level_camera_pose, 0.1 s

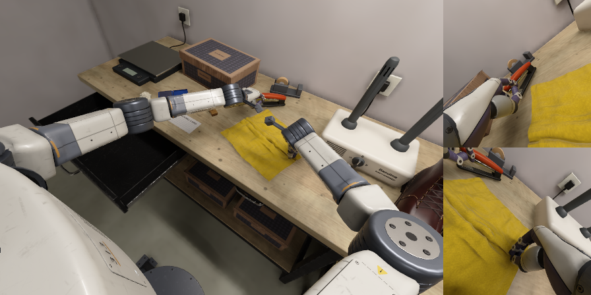R 281 595 465, -1 100 -1, 68 1 73, 0, tips 15 39 124, 24 48 125, 8 49 125, -10 42 57, -22 41 51. L 157 583 711, 20 95 26, -57 33 -75, 0, tips 33 -78 95, 29 -109 122, 5 -41 64, -10 -38 59, -22 -38 54. Base. Camera 1510, 2 77 64, 100 -3 0
R570649366499600499568501573000t500500500i500500500m500500500r500500500l500500500 L539646428520595526443533425000t500500500i500500500m500500500r500500500l500500500 B500500500

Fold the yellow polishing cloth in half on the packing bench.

R569650366499600498568502573035t500480500i500525501m500523500r500498509l501498507 L540646426520595526443532425000
